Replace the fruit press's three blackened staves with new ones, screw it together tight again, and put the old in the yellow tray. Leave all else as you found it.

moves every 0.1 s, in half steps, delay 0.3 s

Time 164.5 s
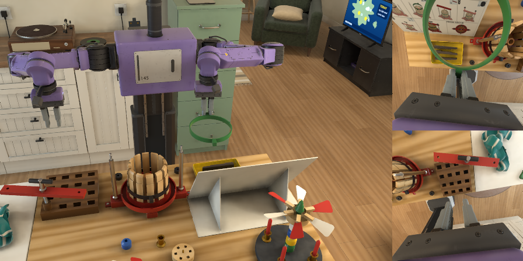C534 R384676514500600500402500478026e338648578 L510681542501600491401500489013e576637591

L346522467496490502500e368494429
L358542470496492502500e375512442
L376560474498494502500e390528455
L409582481498494502500e421544468
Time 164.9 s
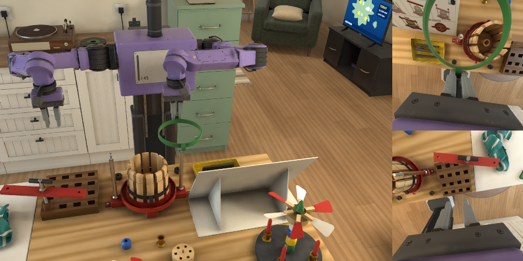C534 R384676514500600500402500478026e338648578 L486681536502600491401501484013e559634578

L441592486e450552479
L473588491
L490572495
L500544498
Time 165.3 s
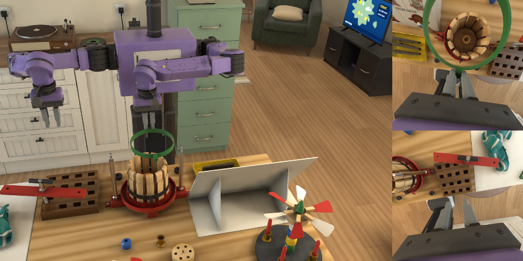C534 R384676514500600500402500478026e338648578 L461693531503600491402501479013e536640568

hold
hold
hold
hold
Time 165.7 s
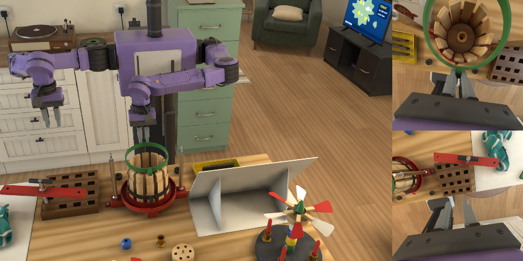C534 R384676514500600500402500478026e338649578 L458705530502600490402500478013e535645567

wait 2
L500514500
L500532500
L500546500e502530498
L500548500e500532498
L500546500e498532498
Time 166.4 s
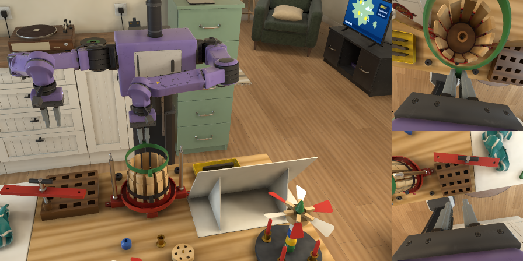C534 R384676514500600500402500478026e338649578 L459706530502599490402500478013e535645567

L500542500
L502528500
hold
hold
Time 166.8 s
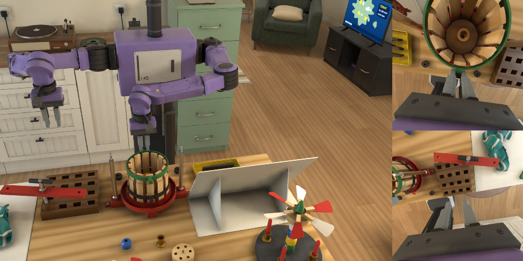C534 R384676514500600500402500478026e338648578 L458714530502600490402500478013e535651567

hold
L500500500500500500515
hold
hold
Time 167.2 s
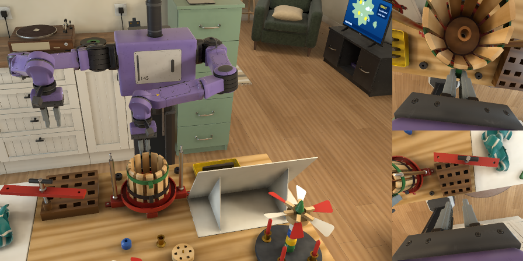C534 R384676514500600500402500478026e338648578 L459718530502599490402500478013e535653566

hold
R498502496500506500506 L500494502
R494518479500538500500 L500470502
R488536459500576500506 L504440500
R483550444500602500500 L520422504e523458506
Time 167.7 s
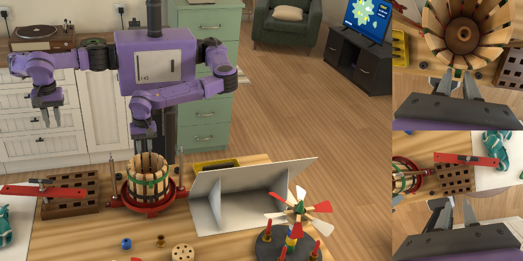C534 R384676514500600500402500478026e338648578 L459718530502599490402500478028e535653566

R482556438500612500505e513508473 L541418508502500500500e543458512
R482558436500614500500e515510471 L581422518e576460524
R484558438500614500506e517510470 L614424525504500500500e603458538
R484558438498612500500e517508470 L640432532506500501500e623466554
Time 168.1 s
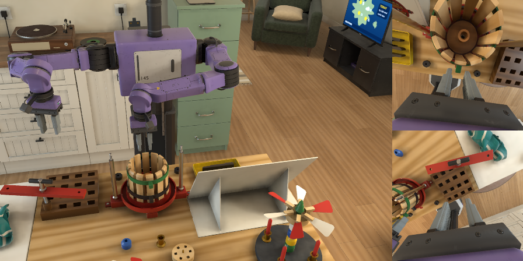C534 R381682506500600501403500525043e340649575 L460708531502599490402500478028e539646568

R484560438498612502505 L647440534e626474569
R482566438498610502500 L649450537506500501500e623482580
R482570442500604500500 L651454537506500501500e612488589
R486568456498578500500 L651456537508500501500e605494599
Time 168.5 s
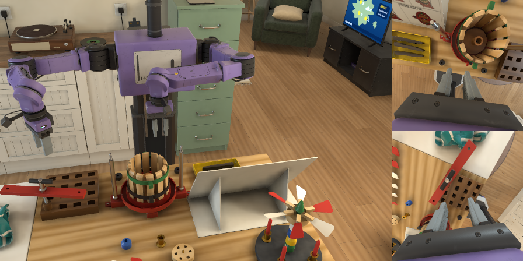C534 R378693495501600501443500582054e343651569 L481694535501600492402499478028e559639577

R490560475498548500500 L653460537e594500606
R497538490 L655462537506500499500e582504608
R498516498498508500500 L655462539506500499500e570510609
L649464537506500499500
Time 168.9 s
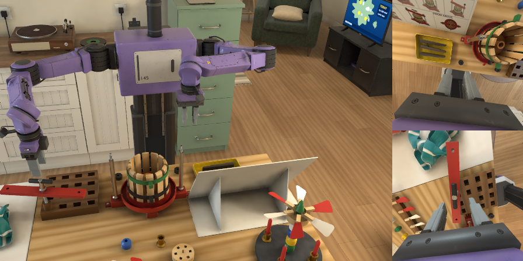C534 R375704486501600501495499600054e346652564 L504687541500600494402499479028e575638589

L639466534506500499500
L616474527
L586480521504500500500
R500500500 L549490511
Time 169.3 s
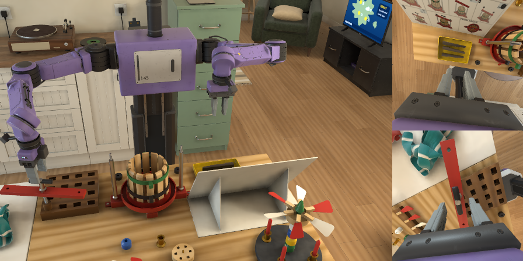C534 R375709485501600500505500600054e347653564 L535679549500600497402499479028e591640614

hold
L504500500
hold
hold
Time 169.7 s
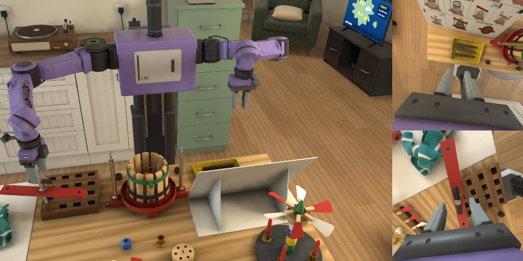C534 R375709485501600499505500600054e347653564 L550675552499600499402499479028e593641622

R502520500
R502542500502500502500
R502556500
R502556498
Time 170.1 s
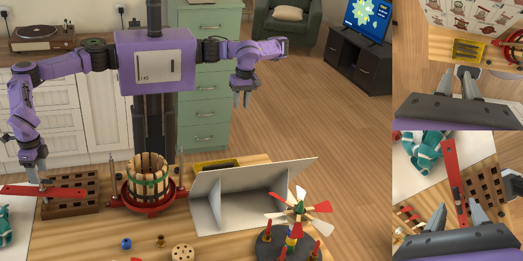C534 R375709485501600499505501600054e347653564 L550675552499600499402499479028e593641622

R500554500
R500550502
R500546502
R500542502
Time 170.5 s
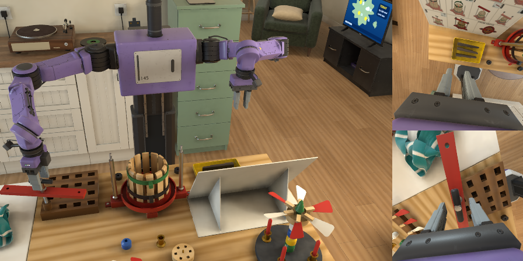C534 R375717484500600501505499600054e348655563 L550675552499600499402499479028e593641622

R500528500
hold
hold
hold
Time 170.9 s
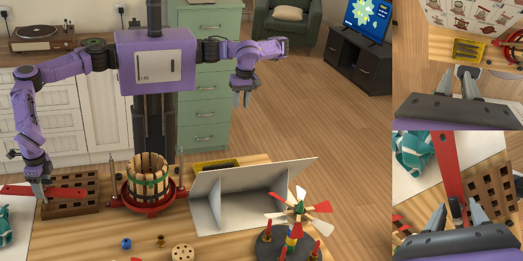C534 R375726485500600500505500600054e348657562 L550675552499600499402499479028e593641622

hold
hold
R500500500500500500460
R500500500500500500460
R500500500500500500460
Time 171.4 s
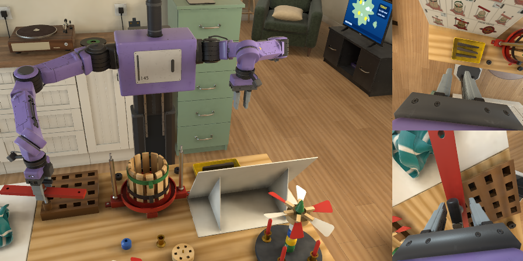C534 R375728485500600500505500600054e348657562 L550675552499600499402499479028e593641622

R500500500500500500490
R500486500500500500490
R500464500500500500490
R500440500
R500426500
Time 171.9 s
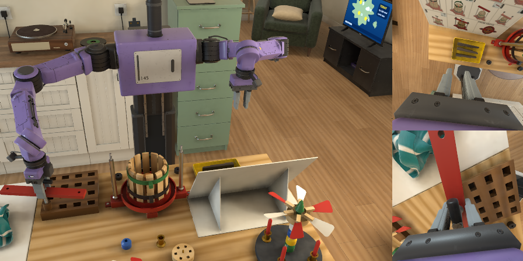C534 R375728485500600501505499600036e348657562 L550675552499600499402499479028e593641622

R502420500
R504422500
R523424492500498500500e507486491
R554426481500494500500e525488472
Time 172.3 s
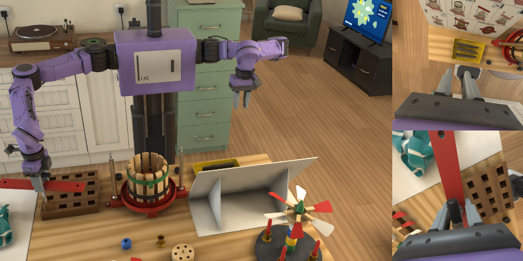C534 R375717485500600500505500600036e347654563 L550675552499600499402499479028e593641622

R591426469500492500500
R620428462500490500500
R636432465500488500500
R643436478498488500500e576472443
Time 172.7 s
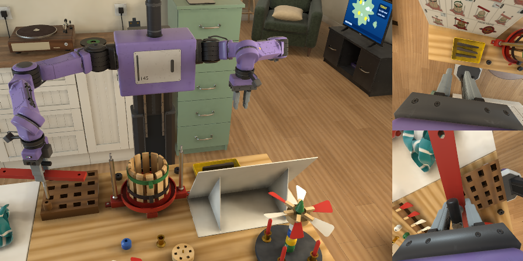C534 R381705483500600501503499600036e349652561 L549675552500600499402499479028e593641622

R645440500498488500500e571476453
R644444524498488500500e562476464
R642448546500488500500e553472475
R637452562500488500500e546470480
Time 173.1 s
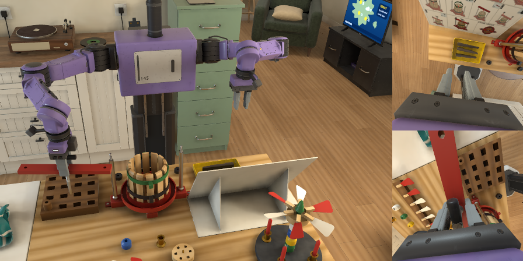C534 R406694477499600501496499600036e362647550 L550676552499600500402499479028e593641622

R634454573500488498500
R631456583500488498500
R624462586500488500500e550470487
R620470586500488500500
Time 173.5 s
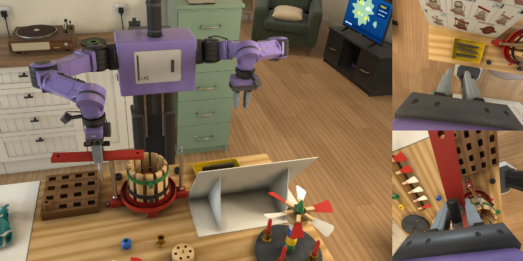C534 R434684487499600500487500599036e374641544 L550675552499600500402499479028e593641622

R607482575500490500500
R585496561502492498500
R554518539
R524542520e511524491
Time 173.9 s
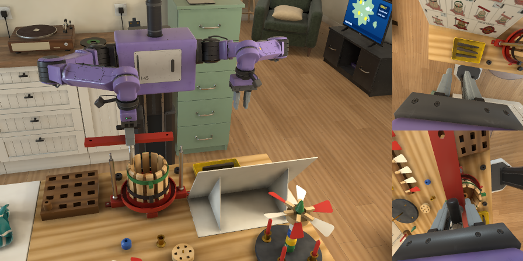C534 R457679502499600500480500598036e384635542 L550675552499600499402499479028e593641622

R505560507500498500500
R498564500
R498550500
R500526502
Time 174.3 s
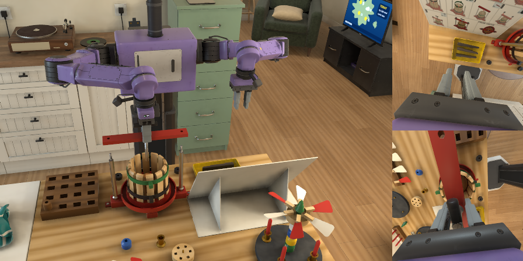C534 R464684507499600500478499598036e388636541 L550675552499600499402499479028e593641622

hold
hold
hold
hold
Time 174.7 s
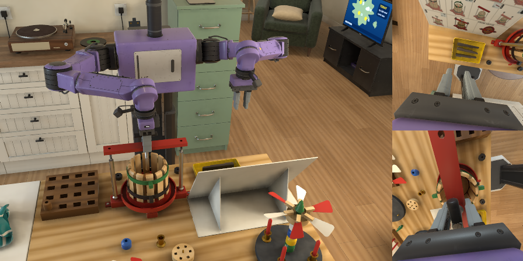C534 R464692507499600500478500597036e387641540 L550676552499600499402499479028e593641622

hold
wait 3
R500504502
R500510502
R500516502500502500500
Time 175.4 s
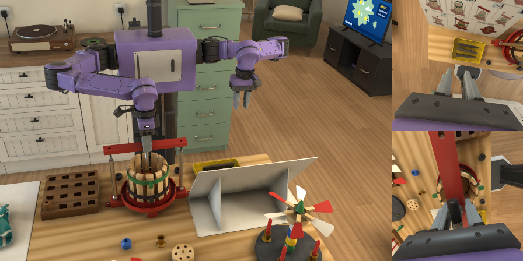C534 R464692507499600500478500597036e387641540 L550675552499600499402499479028e593641622

R500514502
hold
R500502502
R500498502
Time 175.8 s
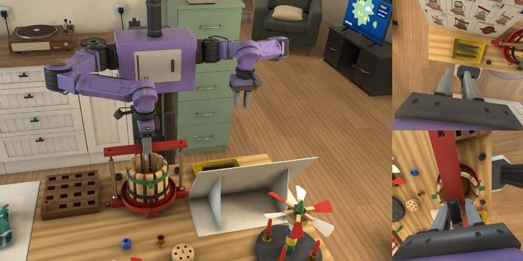C534 R464695507499600500478500598036e387642540 L550675552499600499402499479028e593641622

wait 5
R500494502
hold
hold
R500496502
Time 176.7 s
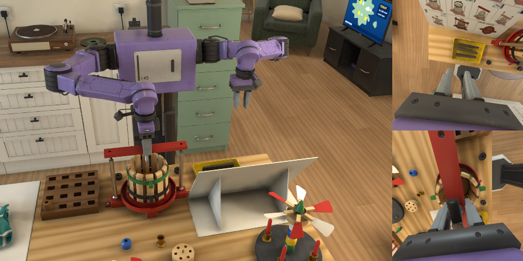C534 R464696507499600500479500598036e387643540 L550675552499600499402499479028e593641622

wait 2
R500508502
R500520502e498522498
R500528502e498524498
R500526502e496518500
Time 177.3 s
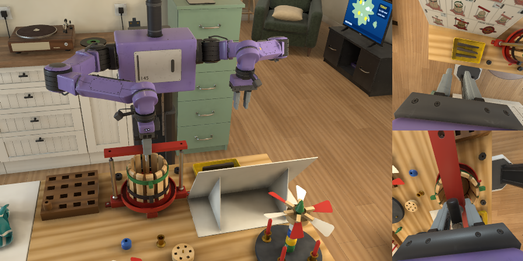C534 R464696507499600500479500598036e386643540 L550675552499600499402499479028e593641622

R500516500
hold
hold
hold
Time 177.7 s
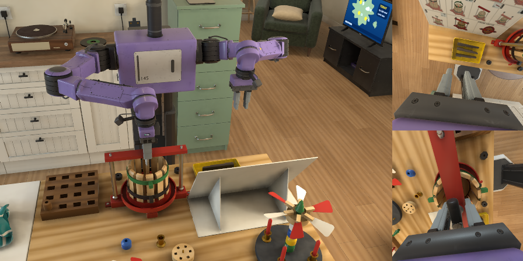C534 R464701508499600500479500598036e386646539 L550676552499600499402499479028e593641622

hold
R498500502498500500516
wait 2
R500500500
R500484500 L486514499500496500503
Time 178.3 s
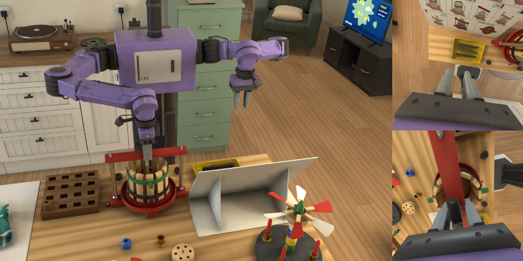C534 R464702507500600500479500598047e386646539 L550675552499600499402499479028e593641622

R500458500 L460542496500490500500
R500432500 L432572495500484500500
R500422500e506462505 L412592495500480500500e487520448
R498422500e504464504 L404602495500478500505e480524440
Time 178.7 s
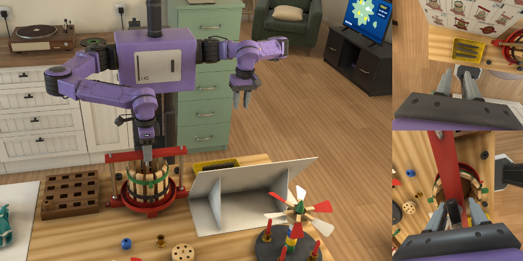C534 R464701508500600499479500598052e386646539 L549676552499600499402499478031e593641622

R494428501e501466506 L400606492500476500500e477528429
R476442502500504500500e483470510 L400606492500476500500e469530427
R449464505502510500500e458482516 L398606494500476500500e463534422
R422488515502514500497e429496525 L398606496498478502505e455538421
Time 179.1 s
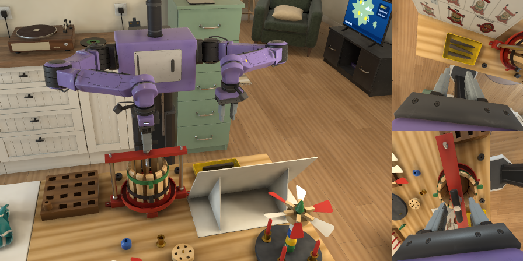C534 R464688508500600499479501598052e386639540 L535691551500600500406500467036e591644613

R403504531500518500500e408506535 L398606494498478502500e449542423
R396514552500522500500 L400608492498478502500e439546424
R404516579500526500500 L404610493498478500500e435552427
R421524591502524500500 L410608495498478500505e430558435
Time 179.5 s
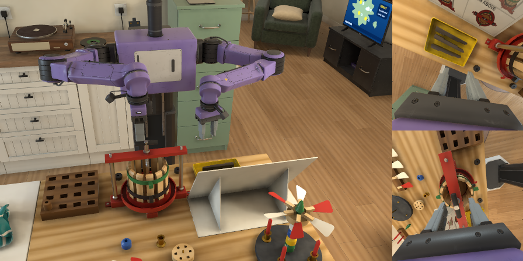C534 R456680509500600500483500599049e380635543 L517711550500600500412500453041e584650599

R439538588502520500500 L420604496498480500500e433560447
R455564572502514502497 L438590496498484502500e445554465
R466598559502512502500 L460574496e464542480
R475626546502508500500 L482550498500496502500e481528492
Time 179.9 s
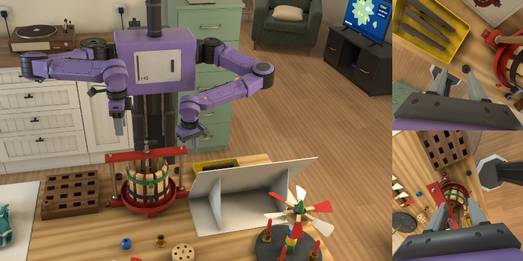C534 R438683521501600499498501600049e361638553 L499731548501600500419500441046e573659585

R483642534502506500500 Le494516499
R488648523502504500500 L500508500
R492650515
R495646510500502500500
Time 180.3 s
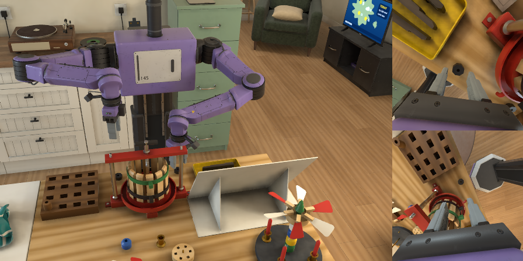C534 R431699532500600499506501600046e352645559 L491745548500600500423500436046e565667580

R498638504
R498620502e511546491
R500594500
R500562500
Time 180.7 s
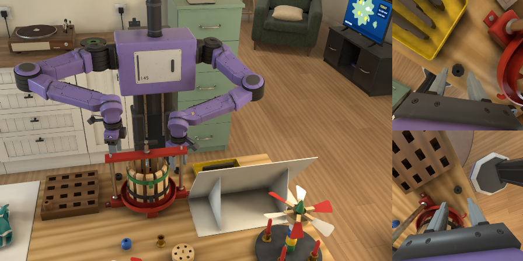C534 R429726536500600501509500600046e351654559 L490746548500600500424500436046e565668580

hold
R500508500
hold
R500500500
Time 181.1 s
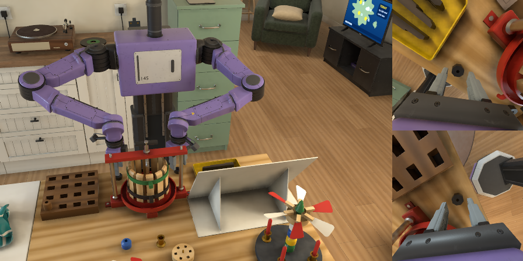C534 R429745536500600500509500600046e354661557 L490746548500600500424500436046e565668580

hold
hold
hold
R502500498
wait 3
R498518500 L500518500
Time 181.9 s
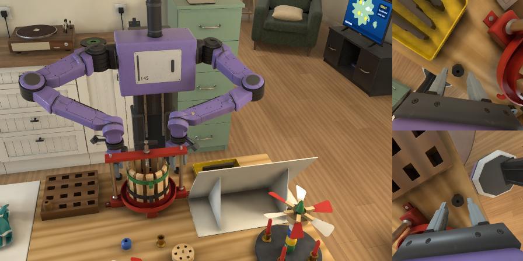C534 R429746536500600500509500600046e354661557 L491746548500600500424500436046e565668580

R498536502 L498534500
R498546502 L498546500
R500540500 L498542498
R500528500 L500528498
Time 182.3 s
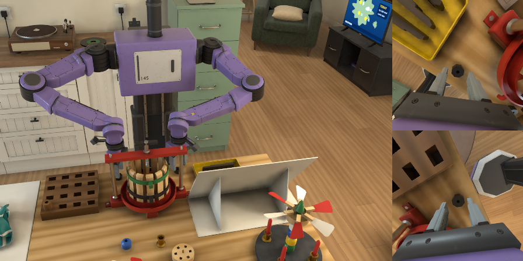C534 R429749536500600500509500600046e355662557 L490749548500600500424500436046e564669580

hold
hold
hold
R500498500500500498460 L500498502500500500460
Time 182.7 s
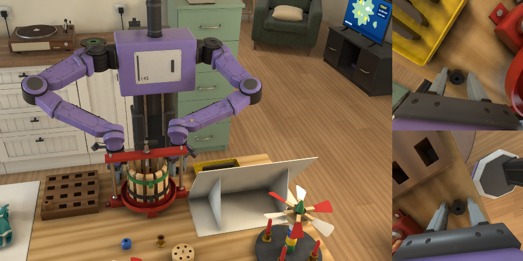C534 R429755536500600500509500600046e356664556 L490755548500600500424500436046e563672580

R500498500500500498460 L500500500500500500460
R500500500500500500460 L502500500500500500462
R500500500500500500490
R500496500500498500490 L500496500
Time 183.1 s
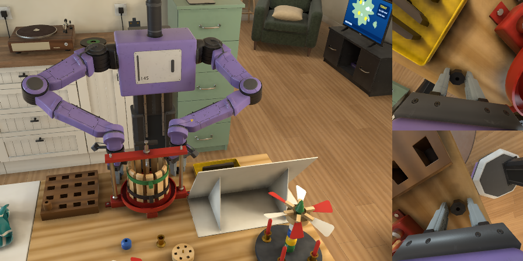C534 R429755536500600500509500600032e356664556 L490755548500600500424500436031e563672580

R500476500500498500490 L500476502500498500500e504492500
R502448502498492500500e487486509 L498448502500490500500e510476501
R507414507498466500500e485474511 L495418508500458500500e509454495
R515392515500434500500e487466509 L491398513500422498500e509436491
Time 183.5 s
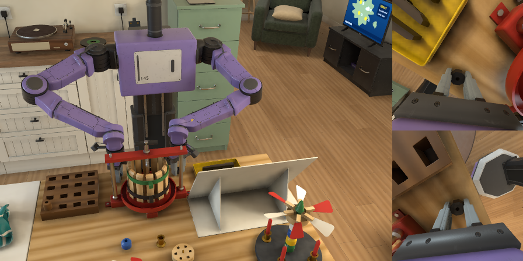C534 R429754536500600500508500600030e356664556 L490754548500600500424500436031e563672580

R522380518500404500500e494462501 L486394519500394498500e501424488
R524380518500388502500e500462498 L484398519500382500500e499420488
R521386508500378502500e505468494 L485408513502376500500e495416493
R519392492502374502500 L487414507502374500500e492416495
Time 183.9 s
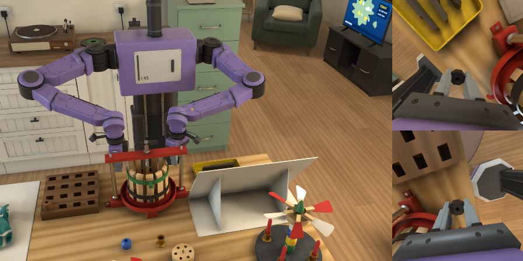C534 R431736538501600499474501597030e353658558 L489737550500600499455499410031e565661579

R513400471502372500500 L492420495502374500500e490418499
R509406453502374500500 L498422482500374500500e488420503
R502414436500376500500 L501428470500374500500e485424505
R499418424500376500500 L504430460500374500500e481428506
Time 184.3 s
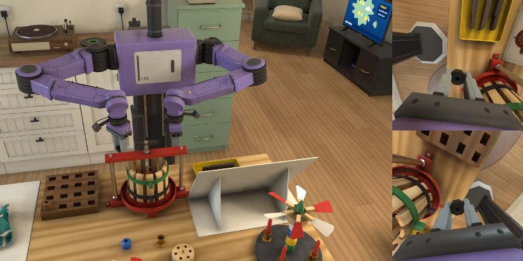C534 R435715537500600500413500550030e354652557 L487720551500600500532500405031e564646578

R496422413500374500500 L507434452502374500500e479430508
R493426407500374500500 L509436445500374500500e477434510
R491432403498374500500 L512440439500374500500e475436512
R491440405498378500500 L515442433500374500500e469442509
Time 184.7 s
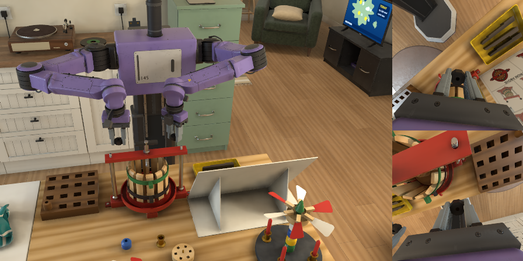C534 R435702526500600501401500483030e356650555 L487709546501600500586499449031e561635579

R492456415498392500500 L515444429500374500500e463446508
R495478429498412500500 L515446427498376500500e459450506
R496506455498442500500 L515450427498376500500e453456503
R496526478500470500500 L515454429498376500500e452462501
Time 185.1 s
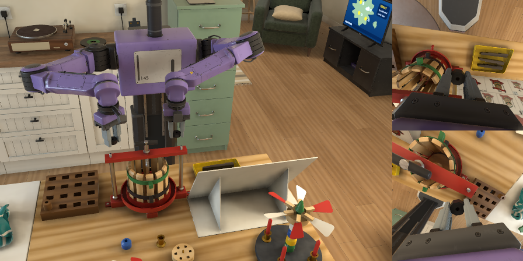C534 R434689508500600501443500418030e362649550 L489698534500600501596500526031e557623581

R499524494500488500500 L515466433498384500500e450472497
L514482441498398500500e454484494
R500502500 L510506459500430500500e469498491
L506524478500462500500e483508488
